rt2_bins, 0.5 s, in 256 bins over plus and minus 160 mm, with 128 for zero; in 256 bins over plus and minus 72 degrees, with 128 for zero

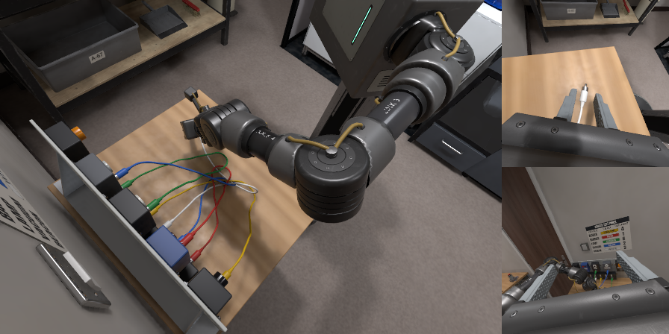R 410 -43 545, 57 82 -7, 81 -58 -8, 110. L 535 104 46, 11 -63 -77, -98 -18 0, 32. Base. Camera 592 605 699, -23 -45 -86, -96 23 14

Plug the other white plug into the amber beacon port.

0 128 128 128 128 128 128 0 129 123 108 128 128 128 185 128 128 128
